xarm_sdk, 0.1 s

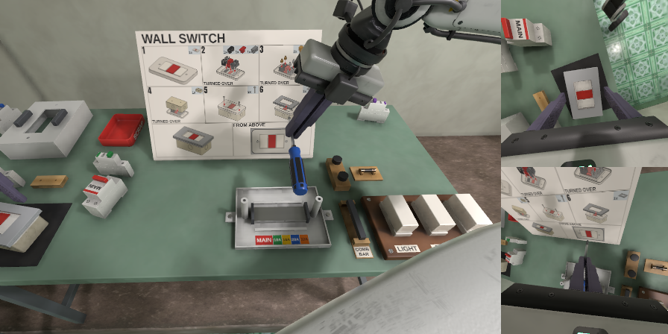R 447 -271 148, 30 23 -92, -38 -86 -34, 4. L 549 313 56, 0 0 -100, -82 57 0, 95. Base. Head -25 48. Camera 142 -33 456, 61 -28 -74, -42 -91 0
right.set_servo_cartesian([447.0, -271.0, 148.1, -159.7, -9.7, -27.6])
right.set_gripper_position(29)
left.set_servo_cartesian([548.6, 312.9, 56.0, -179.8, 0.0, -124.8])
left.set_gripper_position(632)
base.move(0.0, 0.0, 0.0)
head.move(-24.8, 48.0)

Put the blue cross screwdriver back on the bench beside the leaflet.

right.set_servo_cartesian([445.2, -277.3, 147.6, -159.7, -9.6, -27.6])
right.set_gripper_position(2)
left.set_servo_cartesian([548.6, 312.9, 63.5, -179.8, 0.0, -124.8])
head.move(-24.7, 48.0)
